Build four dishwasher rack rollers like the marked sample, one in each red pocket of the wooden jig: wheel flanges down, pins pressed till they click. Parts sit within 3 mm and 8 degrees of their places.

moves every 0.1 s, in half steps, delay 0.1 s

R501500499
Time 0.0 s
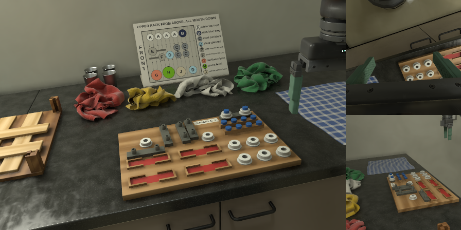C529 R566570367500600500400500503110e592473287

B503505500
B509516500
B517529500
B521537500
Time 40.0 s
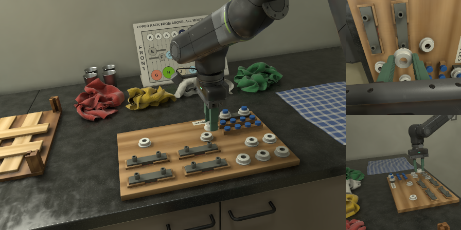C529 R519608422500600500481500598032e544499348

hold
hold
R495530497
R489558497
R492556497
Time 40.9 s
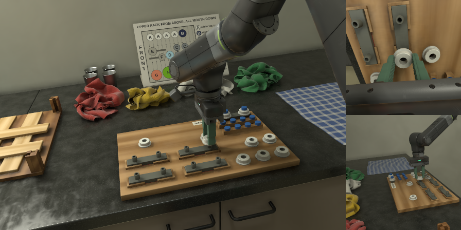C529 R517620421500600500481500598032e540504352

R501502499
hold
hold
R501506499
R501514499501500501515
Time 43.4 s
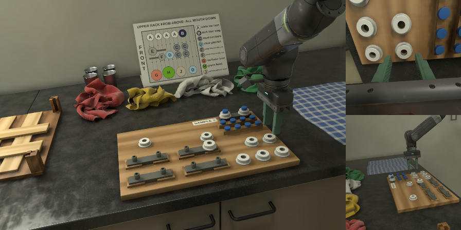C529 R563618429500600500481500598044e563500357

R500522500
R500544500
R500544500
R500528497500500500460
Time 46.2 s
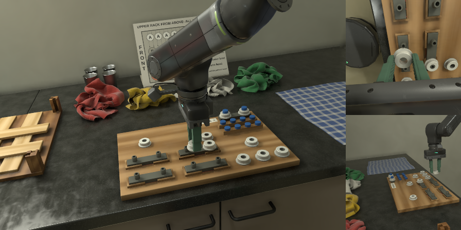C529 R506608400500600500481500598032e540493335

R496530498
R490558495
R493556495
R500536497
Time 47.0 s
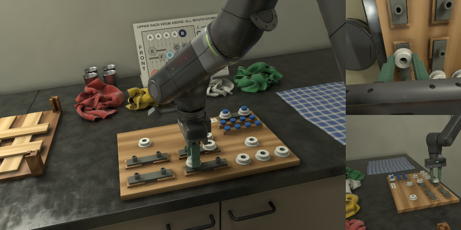C529 R504621400500600500481500598032e535498340

hold
hold
R499502499
R497500500
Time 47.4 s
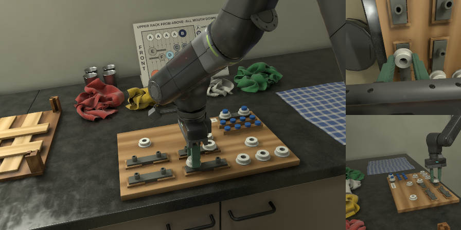C529 R505621400500600501481499598032e535498340

hold
hold
R501498499
R503500497
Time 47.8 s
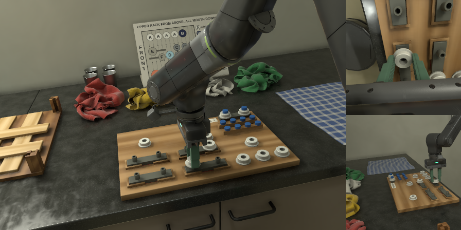C529 R504621400500600500481500598032e534498340

R503502497
R503504497
hold
hold
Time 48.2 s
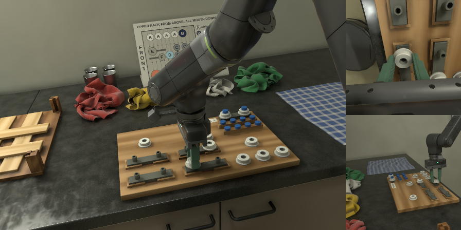C529 R504622400500600500481500598032e534499340

hold
R501504499
R501512499500500500514
R501510499500500500512
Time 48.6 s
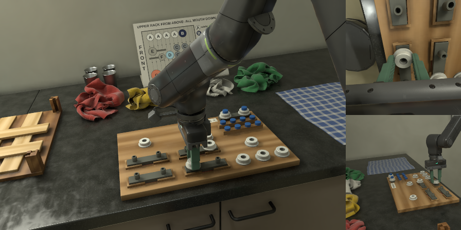C529 R504623400500600500481500598032e534499340

hold
hold
R504496499
R521478503
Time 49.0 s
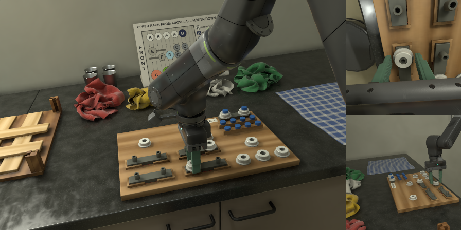C529 R504624400500600500481500598044e534500341

R546462507
R580468514
R604484520
R615496523
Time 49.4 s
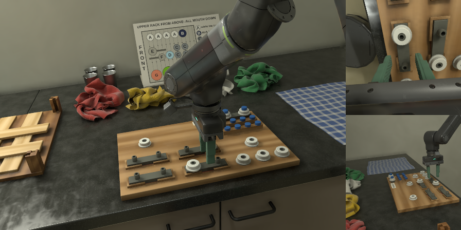C529 R517619402500600500481500598044e540496340

R618498521
R618498521
R612498520
R590500516
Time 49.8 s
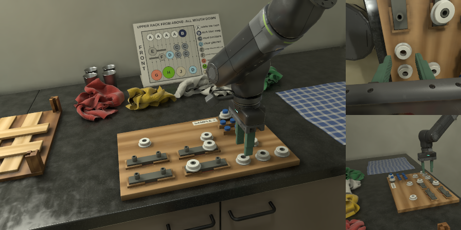C529 R541618407499600500481500598044e552493343

R560498510
R530498503
hold
hold
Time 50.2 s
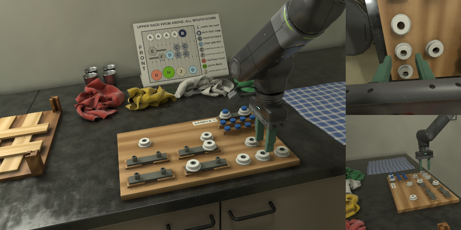C529 R552618409500600500481500598044e559492345

hold
R501522499
R501544499
R500544500
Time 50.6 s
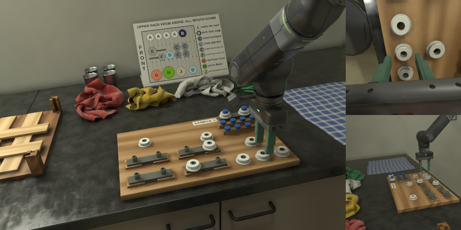C529 R552622409500600500481500598044e558493346

R501526499500500500460
R500512497500500500460
R500502497500500500460
hold
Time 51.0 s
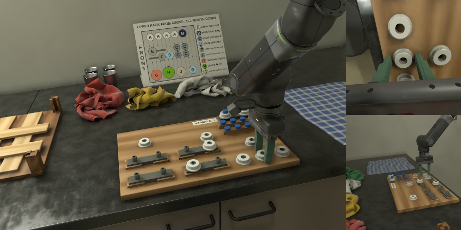C529 R552627409500600500481500598044e557497351

R501498499500500500460
R501498499500500500490
R501496499500500500490
R497482497500500500490
R486464494
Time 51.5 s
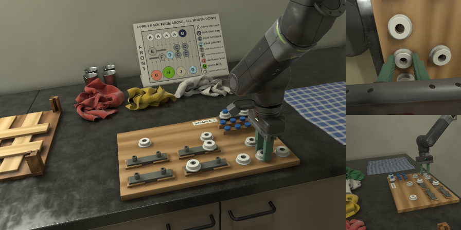C529 R552627409500600500481500598032e557497351

R454436488
R422418481
R396428477
R392452476
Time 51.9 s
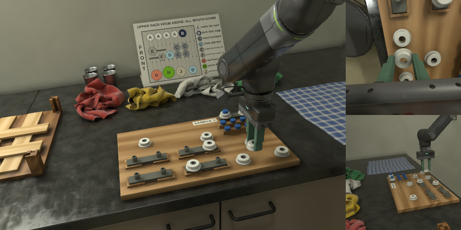C529 R543615407500600500481500598032e555491342

R410476481
R441492485
R474500491
R493500495
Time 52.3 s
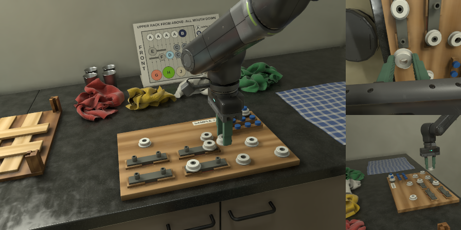C529 R524608404501600500481500598032e548490337

R501498499501500501500
hold
hold
R495530497
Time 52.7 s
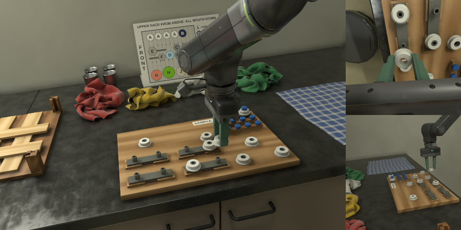C529 R523608403500600500481500598032e547490336

R488558495
R490556495
R499534499
R501522499
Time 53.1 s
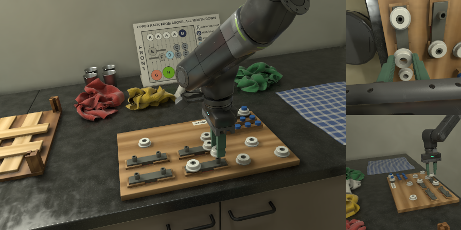C529 R521618403501600500481500598032e544494340

R501518499
R503510497
R503502497
hold
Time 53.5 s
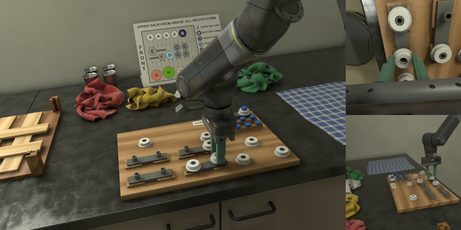C529 R521622403500600500481500598032e542496342

hold
R501506499
R501514499500500500514
R501512499500500500512
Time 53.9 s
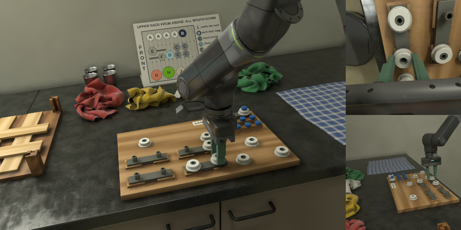C529 R521623403500600500481500598032e542496343

hold
hold
R503494497
R507478499
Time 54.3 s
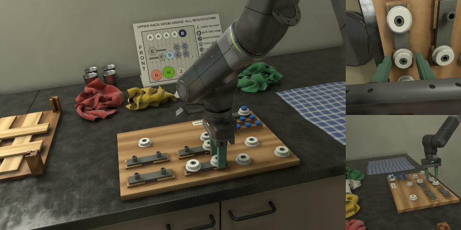C529 R521624403500600500481500598044e541497344

R520462501
R553468509
R590484516
R613496522
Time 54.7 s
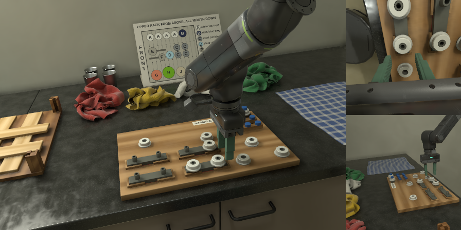C529 R528619405500600500481500598044e546494342

R620498524
R625500523
R622498522
R597498518
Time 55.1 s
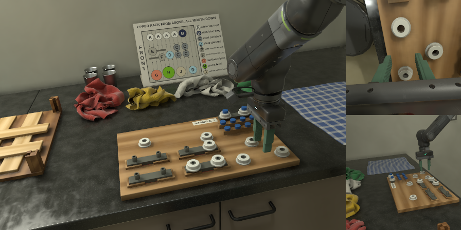C529 R554618410500600500481500598044e558493345

R567498512
R534498505
hold
hold
